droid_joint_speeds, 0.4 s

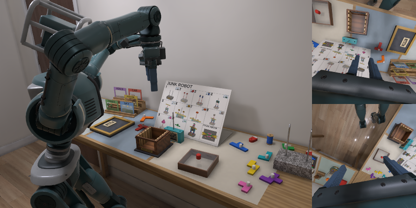R joints 152 36 -119 95 -42 99 -129, 377 -177 451, 0 0 -100, 0 100 0, 110. L joints 146 61 -124 110 -63 96 -90, 385 305 338, 3 0 -100, -74 68 -2, 27. Torso joints 395. Base. Camera 354 -1004 682, 3 94 -35, 100 -6 -6

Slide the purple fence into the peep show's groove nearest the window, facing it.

[0.00, 0.00, 0.00, 0.01, 0.00, -0.01, 0.00, 0.00, -0.03, 0.68, -0.02, 0.00, -0.49, 0.30, 0.40, 0.75, 0.004, 0.000, 0.000, 0.000]
